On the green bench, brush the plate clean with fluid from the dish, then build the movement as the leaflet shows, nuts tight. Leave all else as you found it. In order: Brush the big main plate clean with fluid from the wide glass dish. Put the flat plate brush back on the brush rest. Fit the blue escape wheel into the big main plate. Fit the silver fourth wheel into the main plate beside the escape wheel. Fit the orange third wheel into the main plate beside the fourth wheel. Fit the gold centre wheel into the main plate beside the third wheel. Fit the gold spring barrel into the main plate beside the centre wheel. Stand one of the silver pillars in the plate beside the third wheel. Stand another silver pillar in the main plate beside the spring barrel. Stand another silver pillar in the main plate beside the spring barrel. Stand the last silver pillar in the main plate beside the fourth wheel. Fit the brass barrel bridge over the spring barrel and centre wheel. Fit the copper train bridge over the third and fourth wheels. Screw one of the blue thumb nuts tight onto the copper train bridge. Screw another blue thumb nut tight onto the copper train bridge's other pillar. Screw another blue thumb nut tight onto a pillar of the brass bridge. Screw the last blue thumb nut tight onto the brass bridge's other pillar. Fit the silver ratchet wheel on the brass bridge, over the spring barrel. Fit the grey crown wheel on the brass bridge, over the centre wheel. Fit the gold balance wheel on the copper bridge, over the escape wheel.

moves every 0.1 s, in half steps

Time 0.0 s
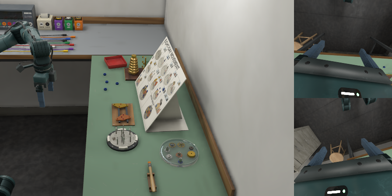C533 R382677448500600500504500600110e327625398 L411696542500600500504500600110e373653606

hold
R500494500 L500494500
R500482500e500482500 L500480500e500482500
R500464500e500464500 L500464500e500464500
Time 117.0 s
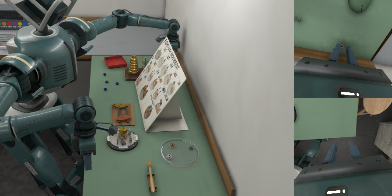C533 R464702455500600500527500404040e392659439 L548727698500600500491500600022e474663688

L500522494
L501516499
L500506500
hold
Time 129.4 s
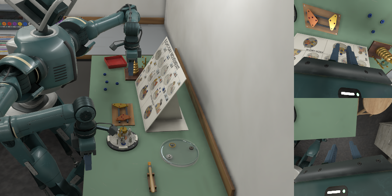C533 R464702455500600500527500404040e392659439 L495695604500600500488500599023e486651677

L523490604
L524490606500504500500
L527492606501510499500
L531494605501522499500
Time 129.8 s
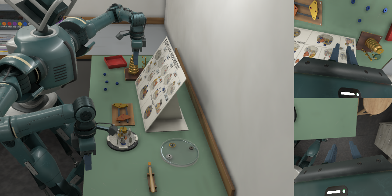C533 R464702455500600500527500404040e392659439 L500693627500600500491500600023e468657692

L533496600500546497500
L533498595500564494500
L536500589500570494500
L539502581500572494500
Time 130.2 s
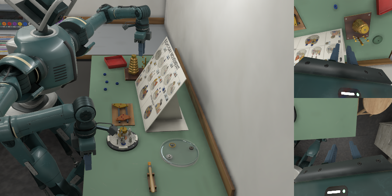C533 R464702455500600500527500404040e392659439 L507693648502600498533501594023e454661699

L541504574499572493500
L543506567497572494500
L544508557499572496500
L546512547499570496500
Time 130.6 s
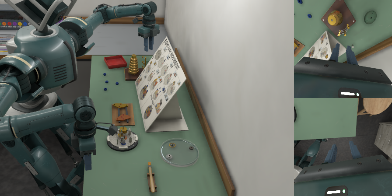C533 R464702455500600500527500404040e392659439 L516694663504600494577501563023e451662700

L547518536497568497500
L547522524497566497500
L545524513497562497500
L542526504497558497500
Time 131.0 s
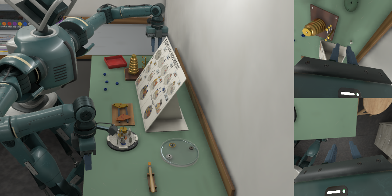C533 R464702455500600500527500404040e392659439 L526698669501600490598501519023e456661698

L541532497496552498500
L541540492496550498500
Re499500501 L543556482497552500500e543494479
Re499500501 L542570478497550500500e546496476
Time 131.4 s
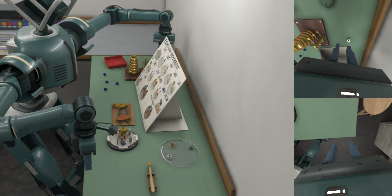C533 R464701456500600500527500404040e392659439 L535708667496599487598501479023e465660694

L533580480499536499500e536504477
L522578485499524499500e526510484
L510556490499512499500e517508492
L504532496500504500500e507506499
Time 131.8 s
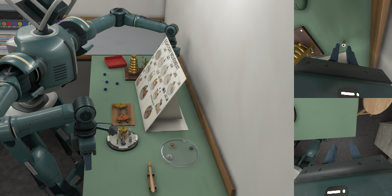C533 R464702455500600500527500404040e392659439 L541724664494599487591501459023e472661690

L501514499e503502500
L500504500e500500503
L500500500e499498501
hold
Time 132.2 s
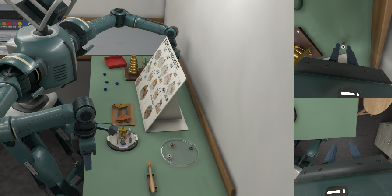C533 R464702455500600500527500404040e392659439 L541726664494599487591501459023e472662690

hold
hold
hold
hold
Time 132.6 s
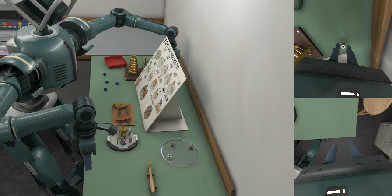C533 R464702455500600500527500404040e392659439 L541726664494599487591501459023e472662690

L497508497
L497516494
L499520496
L500520497
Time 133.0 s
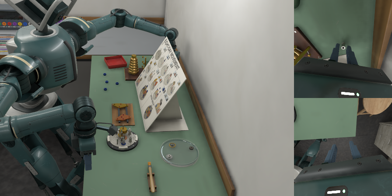C533 R464702455500600500527500404040e392659439 L541728663494599487591501459023e473662690

L500514500
L500506500
hold
hold
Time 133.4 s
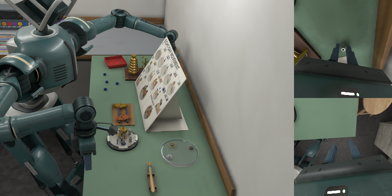C533 R464702455500600500527500404040e392659439 L540730663494599487591501459023e473663690

L500500500499500499478
hold
hold
hold
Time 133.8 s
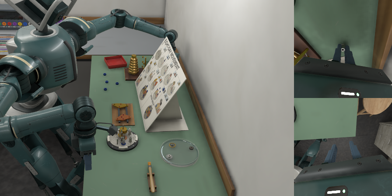C533 R464702455500600500527500404040e392659439 L540730663494599487591500459012e472663690

hold
hold
hold
hold
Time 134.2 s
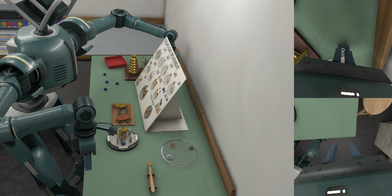C533 R464702455500600500527500404040e392659439 L540730663494599487591500459011e472663690

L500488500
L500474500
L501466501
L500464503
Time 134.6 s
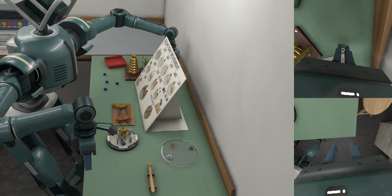C533 R464702455500600500527500404040e392659439 L540726663494599487591500459011e472662690

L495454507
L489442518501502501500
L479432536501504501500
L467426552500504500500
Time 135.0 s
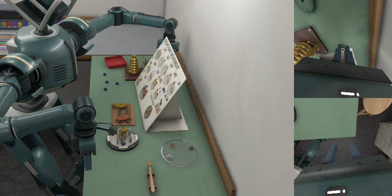C533 R464702455500600500527500404040e392659439 L538713667494599488591501458012e469660692

L452430563500506500500
L441440563500508500500
L433448546500512500500
L426454520500514500500
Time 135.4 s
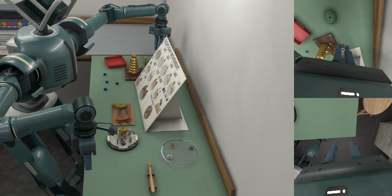C533 R464702456500600500527500404040e392659439 L526699680494599488588500452011e456661698

L424462483501512501500e450514514
L430472445501512501500e464514509
L441482418500512503500e481510504
L451490403499512501500e497502500
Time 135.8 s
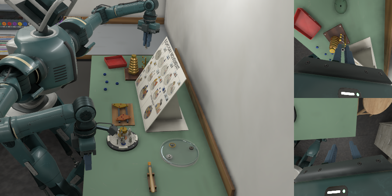C533 R464702455500600500527500404040e392660439 L512693673493599489584500445011e448664701

L460496398499510501500e512496495
L467498394499508501500e526492493
L470500391499508501500
L474502393499506501500
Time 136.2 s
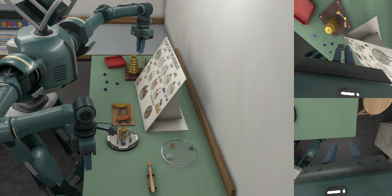C533 R464702455500600500527500404040e392659439 L503692648492599490579500439011e453662699

L477504390499506501500
L479504389499506501500
L480504387499506501500
L482504389499506501500e578468452
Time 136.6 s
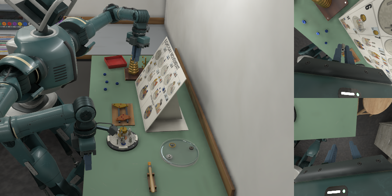C533 R464702455500600500527500404040e392659439 L498692625491599490576500435011e467658693

L483506390499506501500
L486506393499506501500
L484508392499506501500
L486508393497506500500
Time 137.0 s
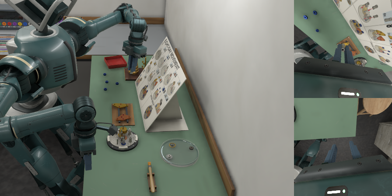C533 R464702455500600500527500404040e392659439 L495694604490599491573501432011e485651678

L487510392497506500500e567478408
L489510391500504500500e562476402
L490510392500504500500e554480396
L490512395499506499500
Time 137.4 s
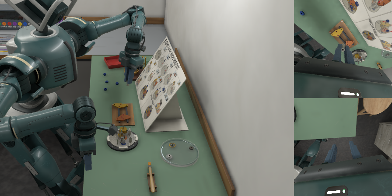C533 R464702455500600500527500404040e392659439 L492696577490599491570501428011e498646657

L490512392497506500500
L490514392499506501500
L491516394500506500500e518498390
L491518394499506499500e510498393
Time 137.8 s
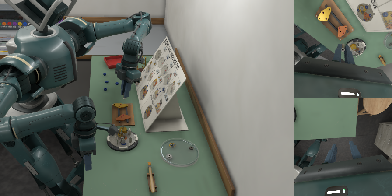C533 R464702455500600500527500404040e392659439 L489699553489599492566501425011e505646632

L490520392499506499500e503504394
L491526394499506499500e496512395
L493530395499506499500e488518399
L495536401497506500500e482522404
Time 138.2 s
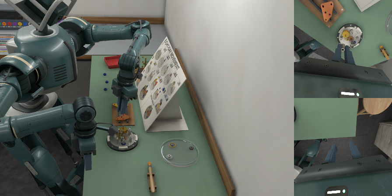C533 R464702455500600500527500404040e392659439 L487704530489599492562500422011e504648609

L495546415
L497552435500504500500
L499546463
L502534487
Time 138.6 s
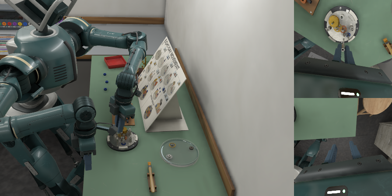C533 R464702455500600500527500404040e392659439 L486713516489599493560501420011e500654594

L501518499
L500506500
L500502500
hold
